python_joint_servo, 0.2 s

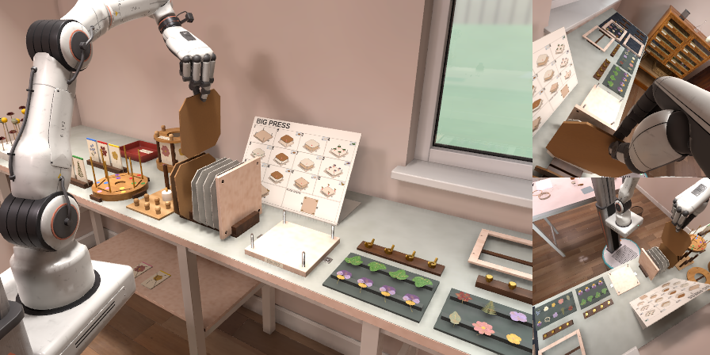R joints 1 19 64 -85 136 53, 595 -130 409, 2 2 -100, -37 -93 -3, 0, tips 21 55 176, 23 75 178, 9 62 93, -14 58 83, -31 58 75. Torso joints 477. Base. Camera -538 -651 664, 88 25 -39, 27 -96 -2
arm.servo_j([0.011, 0.335, 1.121, -1.491, 2.372, 0.929])
arm.gripper.move(0.000)
arm.move_thumb(0.021, 0.055, 0.176)
arm.move_index(0.023, 0.075, 0.178)
arm.move_middle(0.009, 0.062, 0.093)
arm.move_ring(-0.014, 0.058, 0.083)
arm.move_little(-0.031, 0.058, 0.075)
torso.move(0.477)
base.move(0.000, 0.000, 0.000)

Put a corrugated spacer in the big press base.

arm.servo_j([0.155, 0.218, 1.246, -1.285, 2.201, 1.122])
arm.move_thumb(0.022, 0.067, 0.172)
arm.move_index(0.025, 0.064, 0.174)
arm.move_middle(0.009, 0.063, 0.090)
arm.move_ring(-0.014, 0.059, 0.081)
arm.move_little(-0.030, 0.059, 0.073)
